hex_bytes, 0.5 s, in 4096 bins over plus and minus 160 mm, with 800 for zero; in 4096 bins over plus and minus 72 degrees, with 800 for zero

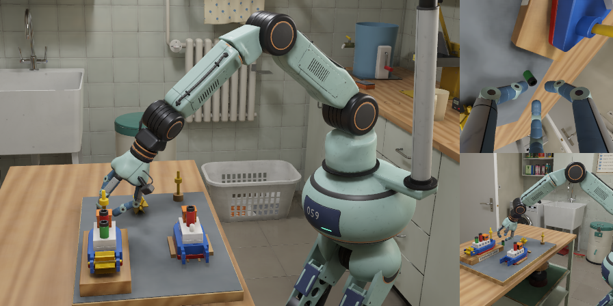R -277 585 1337, -53 84 -5, -84 -54 -9, 33, tips 0 -25 147, 21 12 146, -21 12 146. Base. Camera 676, 1 31 95, 100 -3 0

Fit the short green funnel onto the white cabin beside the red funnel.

80478795C7F2801801D418008398007CC7E58018337EE800800800800
